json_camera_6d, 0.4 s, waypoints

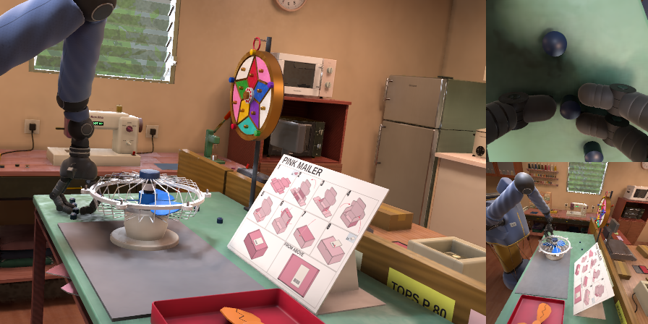R -511 156 1639, -10 98 16, -99 -11 7, 18, tips 0 -21 159, 15 19 160, -15 20 160. Base. Camera 1333, 10 -98 -16
{"arm": {"position": [-0.511, 0.156, 1.639], "rotation": [-0.083, 0.154, -0.985, -0.992, -0.112, 0.067], "gripper": 0.018, "thumb": [0.000, -0.021, 0.159], "index": [0.015, 0.019, 0.160], "middle": [-0.015, 0.020, 0.160]}, "base": [0.000, 0.000, 0.000]}

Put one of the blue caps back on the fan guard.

{"arm": {"position": [-0.510, 0.156, 1.640], "rotation": [-0.083, 0.154, -0.985, -0.992, -0.111, 0.067], "gripper": 0.005, "thumb": [0.000, -0.016, 0.159], "index": [0.015, 0.013, 0.160], "middle": [-0.015, 0.014, 0.160]}, "base": [0.000, 0.000, 0.000]}
